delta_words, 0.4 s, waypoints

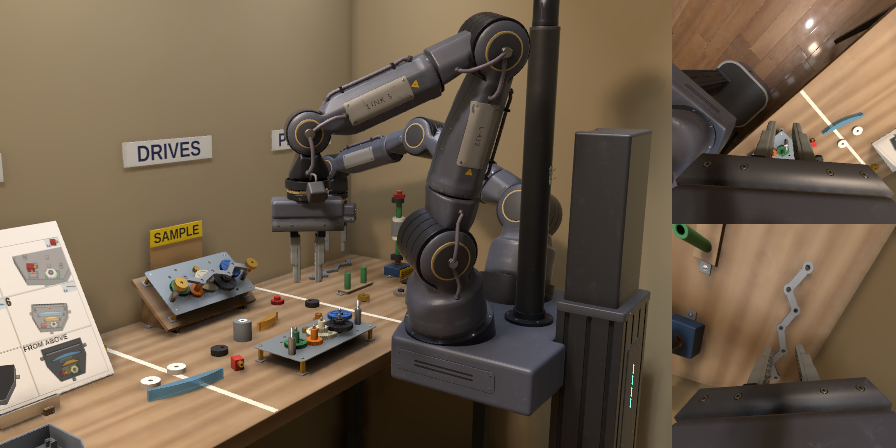R -1 458 1954, 0 100 0, -99 0 15, 32. L -44 303 1102, 0 100 0, -99 0 -10, 23. Camera 524, 0 20 98, 100 0 0

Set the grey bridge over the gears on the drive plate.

R right 4 down 53 near 3
